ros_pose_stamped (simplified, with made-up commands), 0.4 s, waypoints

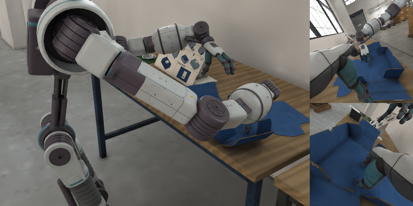R 732 -68 826, 0 0 -100, -3 100 0, 36, tips 23 22 154, 20 101 155, 8 54 93. L 710 182 982, -6 -37 -93, -29 90 -34, 119, tips 21 37 139, 30 -151 139, 6 -152 140. Base. Camera -108 -1374 1741, 27 84 -47, 95 -31 -2
right_pose: {position: {x: 0.7323, y: -0.0683, z: 0.8256}, orientation: {x: -0.013, y: 1.000, z: -0.001, w: 0.000}}
right_gripper: {position: 0.0356}
right_thumb: {thumb_x: 0.0232, thumb_y: 0.0219, thumb_z: 0.1535}
right_index: {index_x: 0.0205, index_y: 0.1015, index_z: 0.1547}
right_middle: {middle_x: 0.0084, middle_y: 0.0544, middle_z: 0.0929}
left_pose: {position: {x: 0.7104, y: 0.1815, z: 0.9821}, orientation: {x: 0.136, y: -0.972, z: 0.182, w: 0.059}}
left_gripper: {position: 0.1190}
left_thumb: {thumb_x: 0.0215, thumb_y: 0.0367, thumb_z: 0.1385}
left_index: {index_x: 0.0297, index_y: -0.1512, index_z: 0.1387}
left_middle: {middle_x: 0.0057, middle_y: -0.1521, middle_z: 0.1397}
base: {forward: 0.0000, left: 0.0000, turn_left: 0.000}

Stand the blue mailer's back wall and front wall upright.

right_pose: {position: {x: 0.6963, y: -0.0558, z: 0.8292}, orientation: {x: 0.080, y: 0.997, z: 0.000, w: 0.000}}
right_gripper: {position: 0.0365}
right_thumb: {thumb_x: 0.0212, thumb_y: 0.0191, thumb_z: 0.1535}
right_index: {index_x: 0.0214, index_y: 0.0985, index_z: 0.1547}
right_middle: {middle_x: 0.0084, middle_y: 0.0545, middle_z: 0.0926}
left_pose: {position: {x: 0.7246, y: 0.1761, z: 0.9779}, orientation: {x: 0.271, y: -0.931, z: 0.207, w: 0.130}}
left_thumb: {thumb_x: 0.0215, thumb_y: 0.0328, thumb_z: 0.1398}
left_index: {index_x: 0.0296, index_y: -0.1477, index_z: 0.1400}
left_middle: {middle_x: 0.0057, middle_y: -0.1506, middle_z: 0.1400}
